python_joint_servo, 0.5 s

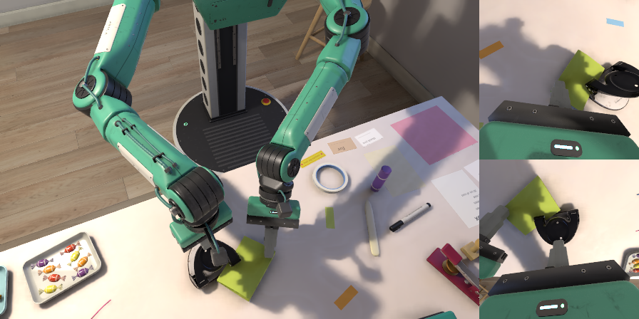R joints 70 33 -56 62 65 -101 8, 747 -340 94, -1 0 -100, 24 -97 0, 0. L joints 84 -15 -108 39 -105 42 -140, 795 -210 41, 55 -28 -79, -46 -89 0, 0. Torso joints 528. Camera 1044 -384 808, -54 22 -81, 36 93 1
right.servo_j([1.226, 0.580, -0.979, 1.085, 1.127, -1.770, 0.136])
right.gripper.move(0.000)
left.servo_j([1.461, -0.265, -1.885, 0.675, -1.838, 0.741, -2.452])
left.gripper.move(0.000)
torso.move(0.528)

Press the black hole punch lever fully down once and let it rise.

right.servo_j([1.220, 0.578, -0.980, 1.080, 1.124, -1.762, 0.134])
left.servo_j([1.451, -0.269, -1.888, 0.664, -1.840, 0.734, -2.455])
